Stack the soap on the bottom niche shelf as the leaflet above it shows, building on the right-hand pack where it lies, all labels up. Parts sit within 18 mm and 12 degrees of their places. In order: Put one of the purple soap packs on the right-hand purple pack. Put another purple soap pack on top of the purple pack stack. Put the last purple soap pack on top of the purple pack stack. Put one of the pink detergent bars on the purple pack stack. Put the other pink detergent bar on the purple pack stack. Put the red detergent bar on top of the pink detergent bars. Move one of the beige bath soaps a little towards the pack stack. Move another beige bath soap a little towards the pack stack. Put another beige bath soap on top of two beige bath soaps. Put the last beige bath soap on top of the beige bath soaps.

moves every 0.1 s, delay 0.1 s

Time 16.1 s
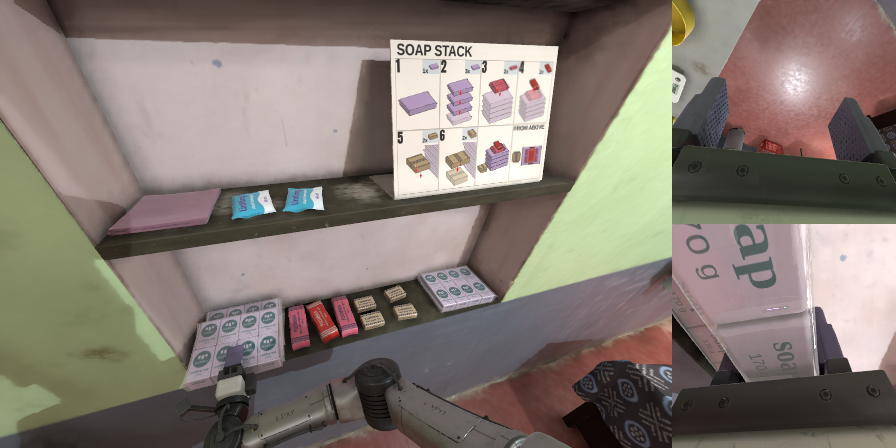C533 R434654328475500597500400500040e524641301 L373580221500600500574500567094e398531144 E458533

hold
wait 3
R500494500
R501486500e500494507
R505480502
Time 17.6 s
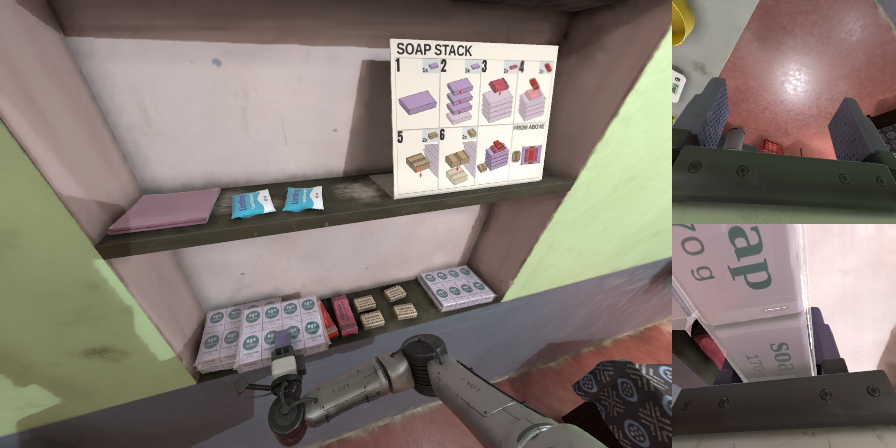C533 R470650338474503597499400503040e560638316 L373579221500600500574500567094e398530144 E458533

R566500521e564483509
R566500522e563478507
R566500522e561474504
R566500522e559471501
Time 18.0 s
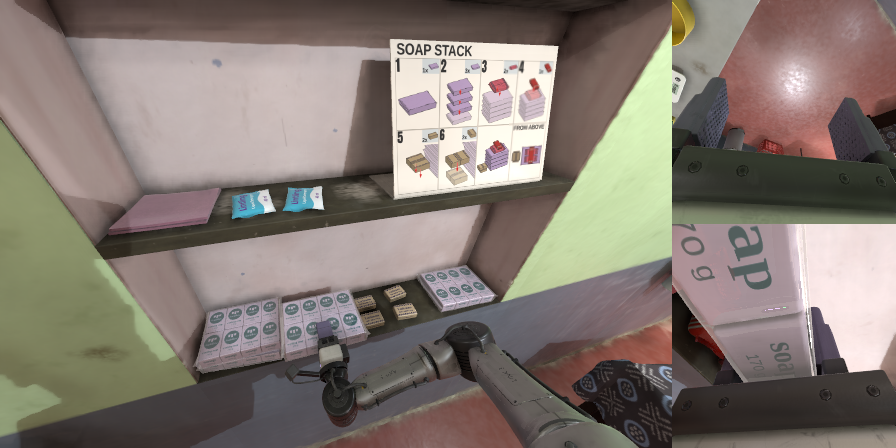C533 R497652346474503597499400503040e586630319 L373579221500600500574500567094e398531144 E458533

R566500521e556468498
R566500521e552464496
R566500521e548462494
R566501520e543461492
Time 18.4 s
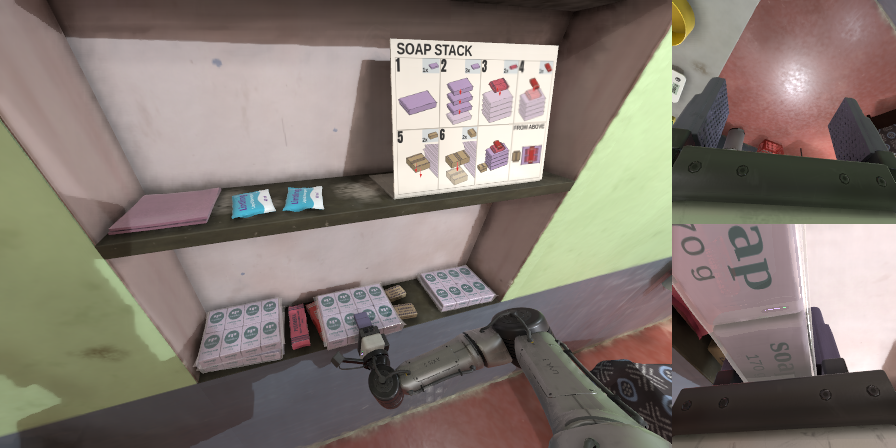C533 R524653354474502597500400502040e608615317 L373579221500600500574500567094e398530144 E458533

R566502520e536462491
R566502520
R566501520502502500500
R567501520
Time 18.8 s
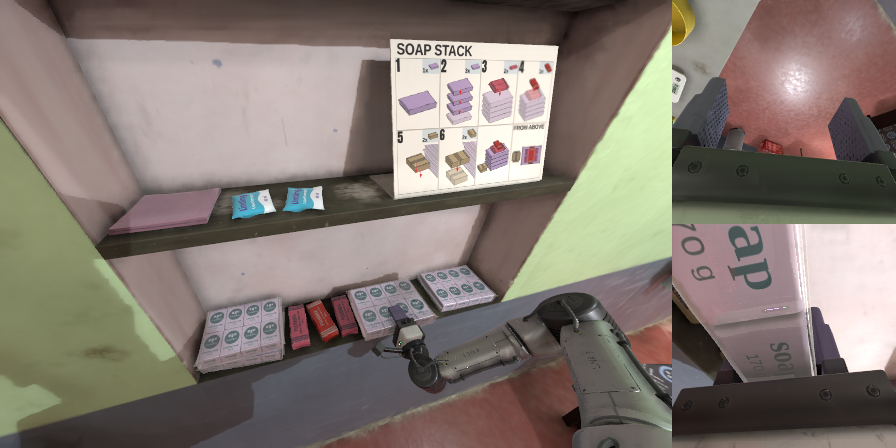C533 R551655361475502597500400502040e623598313 L373579221500600500574500567094e398531144 E458533

R567501519
R567502519
R567502520503502500500
R567501520
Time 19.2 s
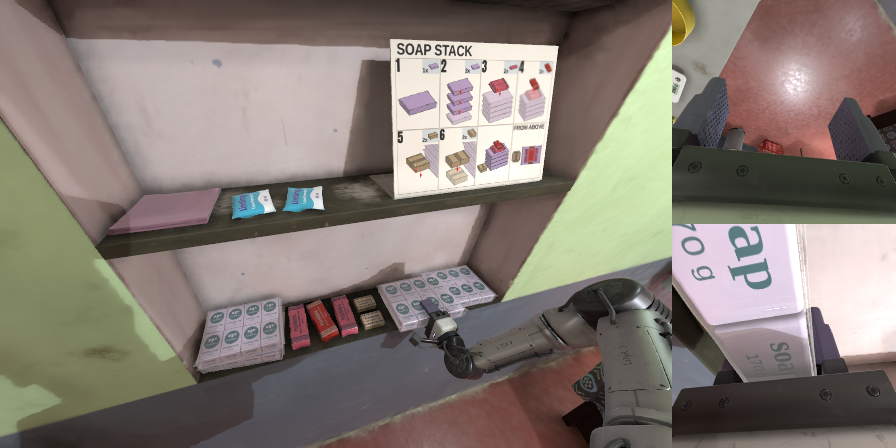C533 R578657368475502597500400502040e629586310 L373579221500600500574500567094e398531144 E458533

R566501520
R566501519
R566501519502502500500
R561501517
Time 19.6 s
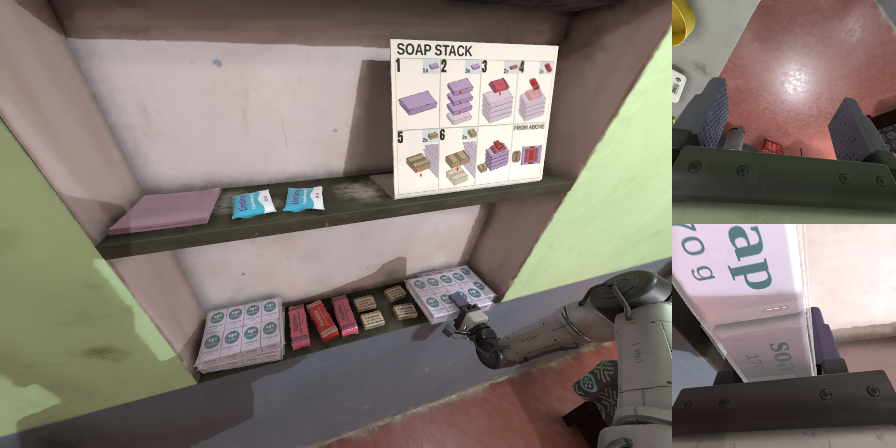C533 R605659376476502597500400502040e631581308 L373579221500600500574500567094e398531144 E458533

R552500515
R537499511
R523498508
R511497505
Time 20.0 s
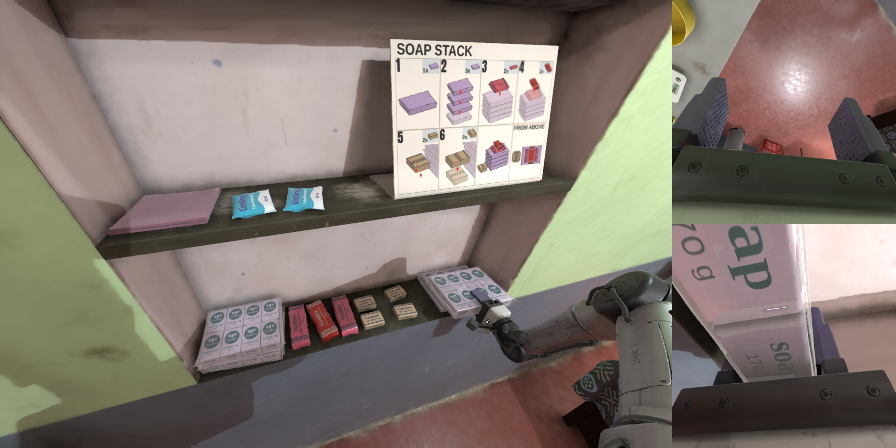C533 R621660380477502597500400502040e631582308 L373579221500600500574500567094e398531144 E458533

hold
hold
R501496501503501500500
hold
R501496502504500500500
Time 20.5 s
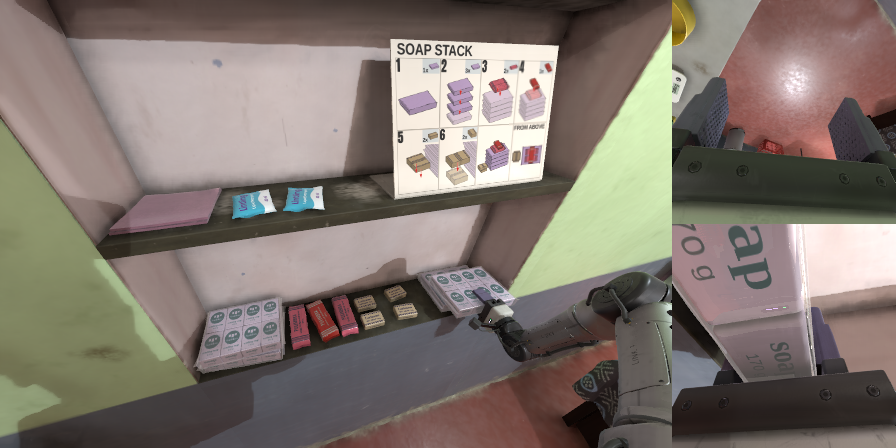C533 R622660380478502598500400502040e631582308 L373579221500600500574500567094e398531144 E458533

R500496502
R500496502503500501500
R501498501
R501502502
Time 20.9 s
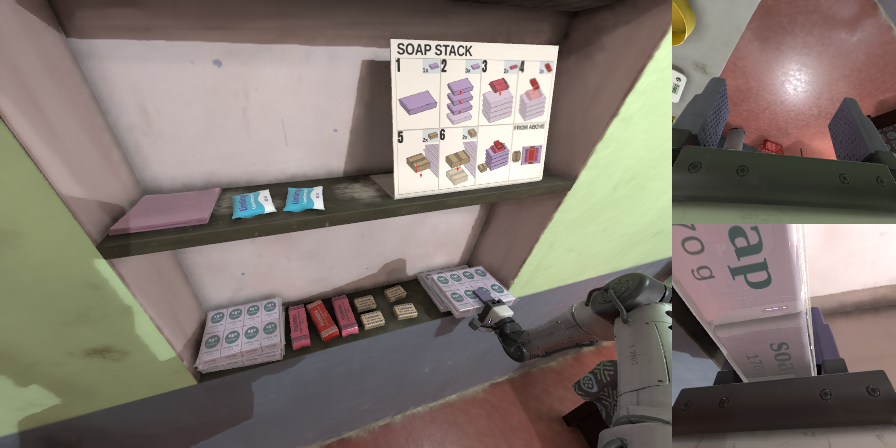C533 R622660380478501598500400501040e631583308 L373579221500600500574500567094e398530144 E458533

R502507502
R501507501
R501505501500500500530
hold
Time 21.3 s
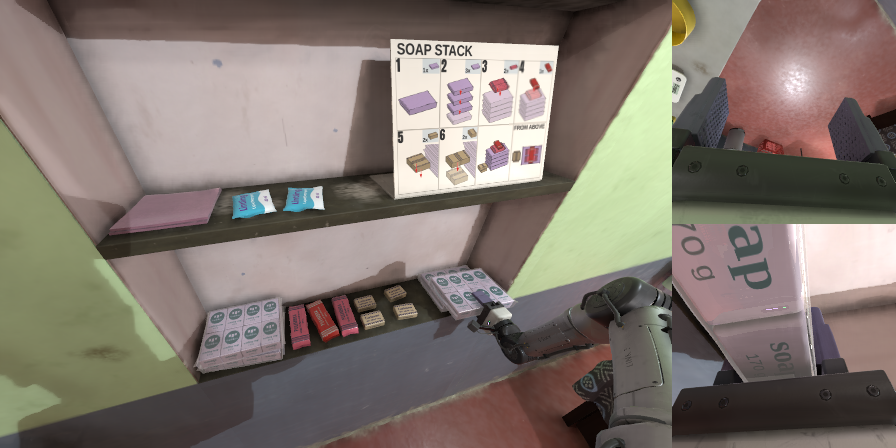C533 R622664380478500598500400500040e631586308 L373579221500600500574500567094e398530144 E458533

R501501501
R500501500
hold
hold
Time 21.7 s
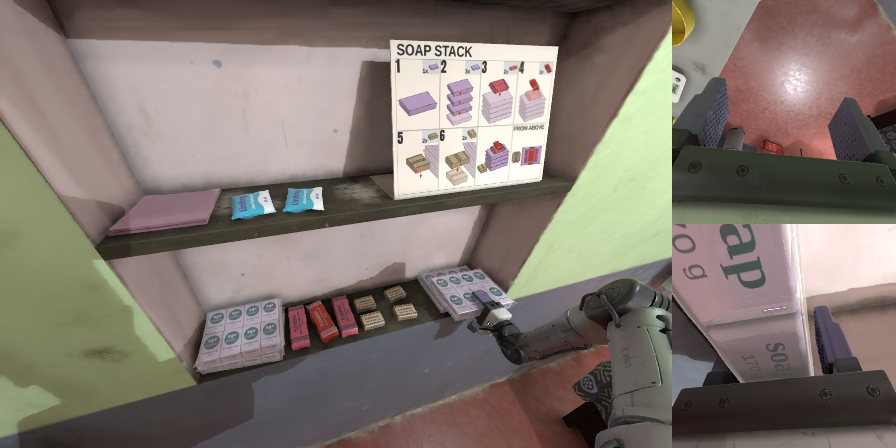C533 R622664380478500597500400500061e631587308 L373580221500600500574500567094e398531144 E458533

R500501499500500500500
hold
hold
hold
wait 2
